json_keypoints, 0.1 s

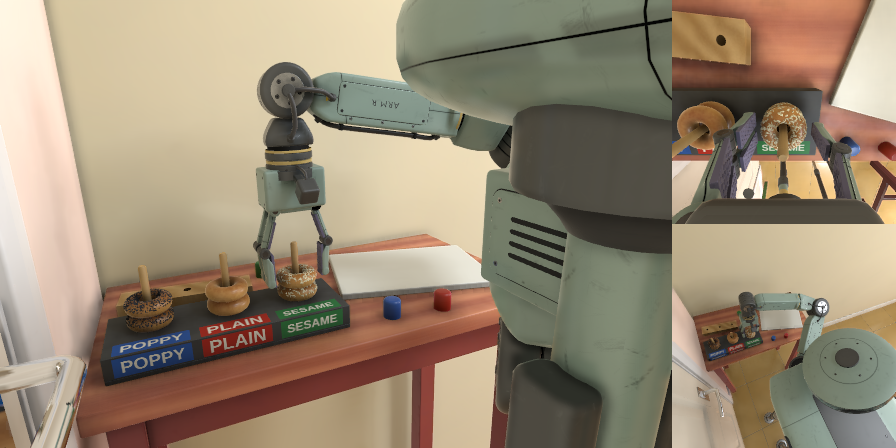R 561 144 77, 0 0 -100, 1 -100 0, 70. Base. Camera -10 303 307, 90 -35 -27, -37 -93 -4
{"arm": {"points": [561.1, 143.7, 196.6, 560.5, 188.4, 76.5, 561.3, 98.6, 76.7]}, "base": [0.0, 0.0, 0.000]}

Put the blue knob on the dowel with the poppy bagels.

{"arm": {"points": [560.3, 142.0, 225.7, 559.8, 186.8, 105.7, 560.6, 97.0, 105.8]}}
